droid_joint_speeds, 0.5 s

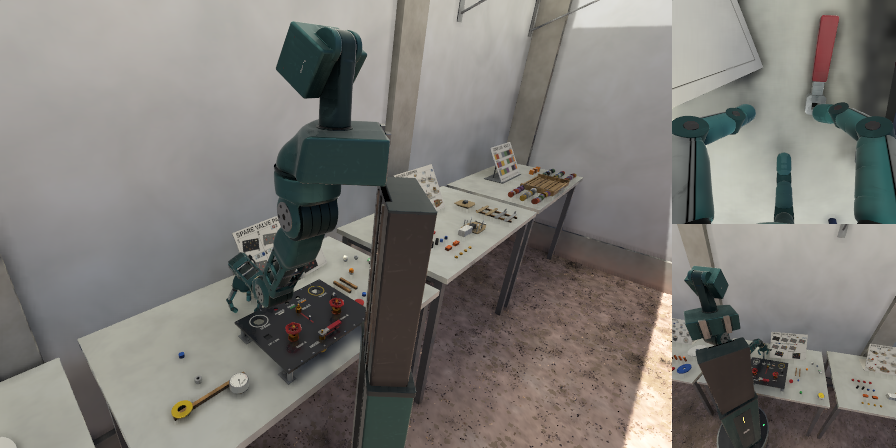R joints 54 25 61 -25 -52 -138, 344 -425 31, 2 -2 -100, -7 100 -2, 70, tips 0 -44 152, 38 22 151, -38 22 151. Torso joints 796. Base. Camera 24 683 899, -1 -91 -42, -100 -1 4

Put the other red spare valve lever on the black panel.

[-0.01, 0.08, -0.21, -0.04, 0.06, 0.04, 0.52, 0.000, 0.000, 0.000, 0.000, 0.000, 0.000, 0.000, 0.000, 0.000, 0.000, 0.000, 0.000, 0.000]
